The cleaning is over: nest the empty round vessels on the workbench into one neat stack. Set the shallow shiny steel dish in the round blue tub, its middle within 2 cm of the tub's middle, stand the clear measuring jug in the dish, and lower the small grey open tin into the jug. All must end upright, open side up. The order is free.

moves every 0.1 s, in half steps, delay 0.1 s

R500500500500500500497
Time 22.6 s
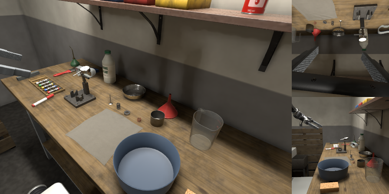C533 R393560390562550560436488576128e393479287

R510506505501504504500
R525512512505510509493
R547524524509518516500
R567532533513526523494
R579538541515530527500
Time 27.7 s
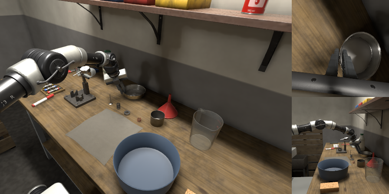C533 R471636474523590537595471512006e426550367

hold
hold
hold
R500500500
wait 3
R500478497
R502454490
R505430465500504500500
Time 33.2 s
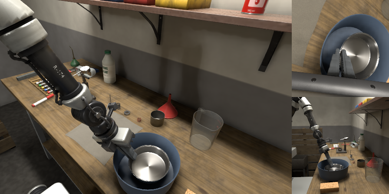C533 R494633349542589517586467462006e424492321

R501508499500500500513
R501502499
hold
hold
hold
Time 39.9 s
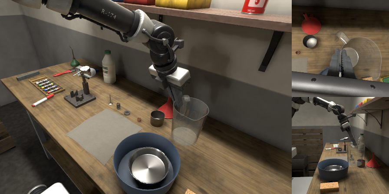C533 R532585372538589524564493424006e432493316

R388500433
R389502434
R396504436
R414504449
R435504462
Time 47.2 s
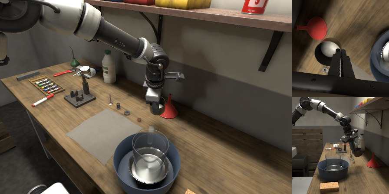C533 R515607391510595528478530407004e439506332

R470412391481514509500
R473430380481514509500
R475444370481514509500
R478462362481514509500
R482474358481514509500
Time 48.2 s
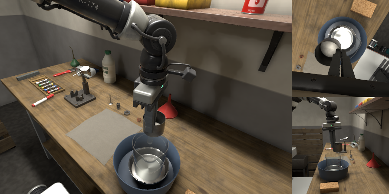C533 R507588340502600504459504409004e426489314

hold
hold
R500500497499500501500
R500500500
hold
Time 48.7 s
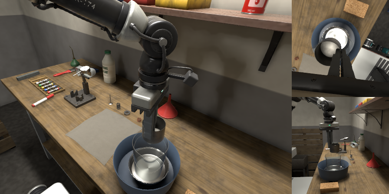C533 R506588336501600501457502410004e425489313

hold
R497522500
R496546498
R496568498
R499578499
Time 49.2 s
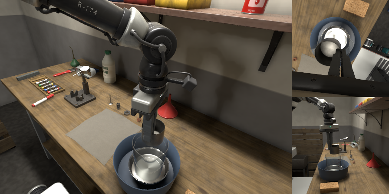C533 R506593336501600501457501410004e426489314

R500584500
R500588500
R500586500
R500586500
R500586500
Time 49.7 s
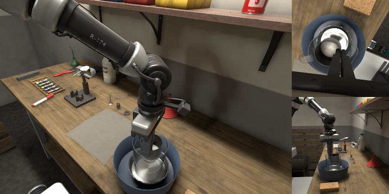C533 R506610335501600501457501410004e431493318

R500584500
R500572500
R500558500
R500544500
R500534500
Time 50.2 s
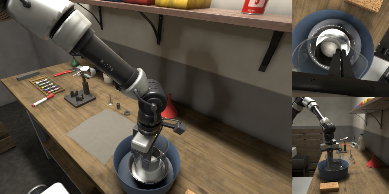C533 R506626336501600501457501410004e437499323

R500520500
R500510500500500500510
R500502500500500500509
hold
hold
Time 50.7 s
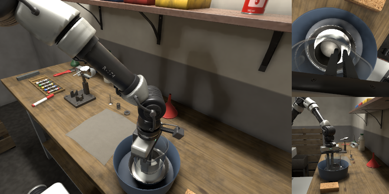C533 R506629336501600501457501410013e439501324

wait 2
R500478500
R500454500
R500424500
R500406500
R500396500
R500392500500500500500
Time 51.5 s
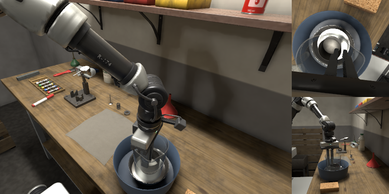C533 R506619336501600501457501410013e435496321

R499392499
R497392497501500499525
R481396491506500489500
R462402483511500479540
R446414474514500471529
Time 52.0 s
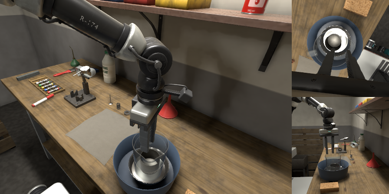C533 R505596335503600502457503410038e425489313

R440428471515500467521
R448448477514500471500
R460462483509500478500
R476480489505500487500
R490490495503500494500
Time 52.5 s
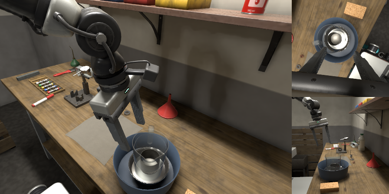C533 R494582330524596512460521411080e404479288

R496498498
hold
hold
R500500500
hold
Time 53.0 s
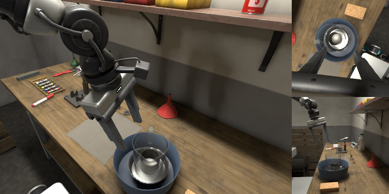C533 R493581330526596513461523411080e402479284

hold
hold
hold
hold
hold
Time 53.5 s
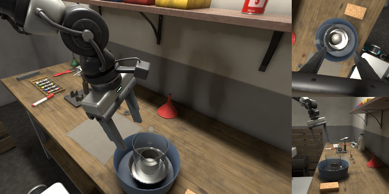C533 R493581330526596513460523411080e402479284

done
